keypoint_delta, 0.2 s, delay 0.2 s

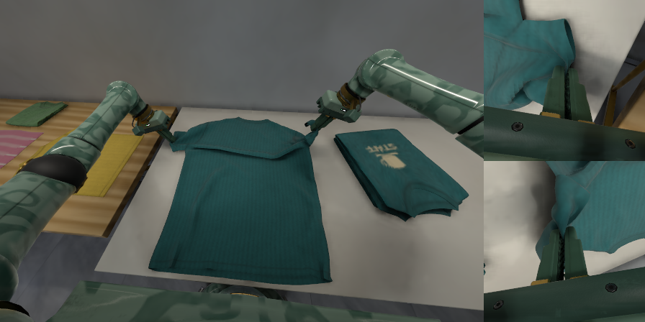R 253 361 432, -31 94 15, -95 -32 3, 4. L -289 463 482, 37 93 6, -93 36 12, 3. Base. Camera 489, 0 78 62, 100 0 0

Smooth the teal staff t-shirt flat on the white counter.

R453484501506501503514505503 L500501499504498499496501500 B500500500
